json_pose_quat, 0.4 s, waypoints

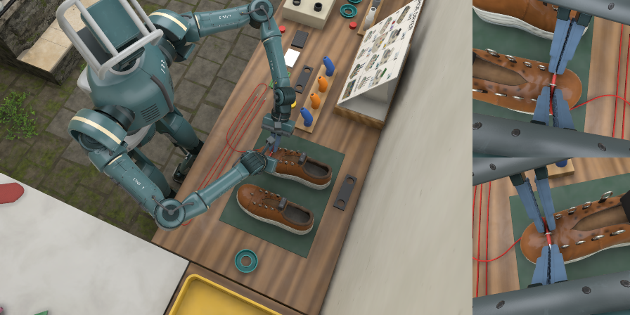R 495 58 79, 8 55 -83, 99 0 10, 2. L 494 110 78, 9 -55 -83, -99 0 -10, 7. Base. Camera 676 -530 1392, -20 38 -90, 90 43 -2
{"right": {"position": [0.495, 0.058, 0.079], "rotation": [0.171, -0.664, -0.688, -0.238], "gripper": 0.002}, "left": {"position": [0.494, 0.110, 0.078], "rotation": [0.167, 0.667, -0.685, 0.238], "gripper": 0.007}, "base": [0.000, 0.000, 0.000]}

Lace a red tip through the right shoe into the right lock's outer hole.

{"right": {"position": [0.494, 0.035, 0.085], "rotation": [0.170, -0.664, -0.688, -0.237], "gripper": 0.000}, "left": {"position": [0.494, 0.114, 0.083], "gripper": 0.009}}
